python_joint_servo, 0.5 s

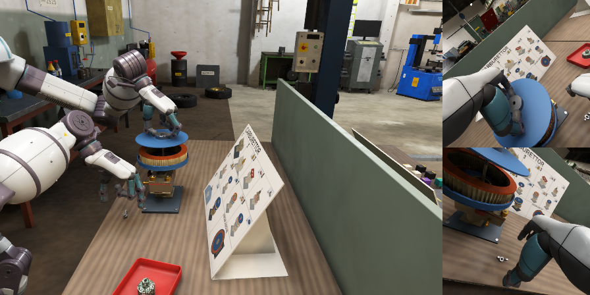R joints 72 45 -66 127 29 -97 81, 614 -121 75, -1 0 -100, 97 -23 -1, 68, tips 22 -3 153, 21 116 154, 9 55 93. L joints 74 27 -43 112 40 -95 33, 719 30 225, 2 0 -100, -93 36 -2, 22, tips 24 -29 134, 25 -85 135, 9 -56 79. Torso joints 496. Base. Camera 867 -919 578, 5 93 -38, 100 -4 3
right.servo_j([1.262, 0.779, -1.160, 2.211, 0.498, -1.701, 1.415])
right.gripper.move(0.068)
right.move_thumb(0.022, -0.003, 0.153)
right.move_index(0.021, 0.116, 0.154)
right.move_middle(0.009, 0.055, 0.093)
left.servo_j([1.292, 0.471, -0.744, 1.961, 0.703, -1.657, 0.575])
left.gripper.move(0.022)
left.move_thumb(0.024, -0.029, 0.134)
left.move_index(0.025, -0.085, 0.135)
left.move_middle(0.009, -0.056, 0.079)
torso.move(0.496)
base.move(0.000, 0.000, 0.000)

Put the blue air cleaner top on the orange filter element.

right.servo_j([1.249, 0.779, -1.166, 2.202, 0.482, -1.687, 1.415])
right.gripper.move(0.039)
right.move_thumb(0.022, 0.018, 0.153)
right.move_index(0.021, 0.096, 0.154)
left.servo_j([1.255, 0.479, -0.755, 1.961, 0.678, -1.622, 0.572])
left.gripper.move(0.006)
left.move_thumb(0.026, -0.050, 0.126)
left.move_index(0.028, -0.066, 0.127)
